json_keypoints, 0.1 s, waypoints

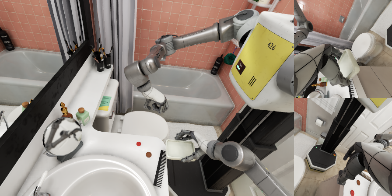R 457 9 109, -1 0 -100, -97 23 1, 24, tips 15 23 122, 17 79 123, 7 47 80, -11 44 71. L 327 186 65, 54 1 -84, -6 100 -3, 82, tips 11 -5 134, 25 -103 137, 7 -104 135, -11 -100 131. Camera 539 532 660, -5 -74 -67, -99 -4 11
{"right": {"points": [457.6, 9.5, 229.0, 477.9, 4.2, 108.9, 435.1, 14.3, 109.2], "thumb": [15.1, 22.6, 122.2], "index": [16.8, 78.6, 123.3], "middle": [6.6, 46.9, 80.1], "ring": [-11.1, 43.7, 71.4]}, "left": {"points": [262.8, 184.9, 166.3, 324.0, 237.5, 63.8, 330.4, 135.5, 66.4], "thumb": [11.1, -5.1, 134.4], "index": [25.2, -103.0, 136.7], "middle": [7.1, -104.0, 135.3], "ring": [-11.3, -100.1, 131.3]}}

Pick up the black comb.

{"right": {"points": [438.3, 88.0, 205.2, 458.9, 83.1, 85.1, 416.1, 93.2, 85.4], "thumb": [14.8, 22.7, 122.2], "index": [16.5, 78.7, 123.3], "middle": [6.6, 46.2, 80.2], "ring": [-11.0, 43.1, 70.8]}, "left": {"points": [234.7, 186.5, 129.2, 292.0, 234.5, 25.7, 303.3, 148.2, 28.6], "thumb": [12.1, -47.2, 127.5], "index": [24.2, -83.0, 137.6], "middle": [6.1, -86.0, 134.3], "ring": [-11.3, -99.9, 131.3]}}
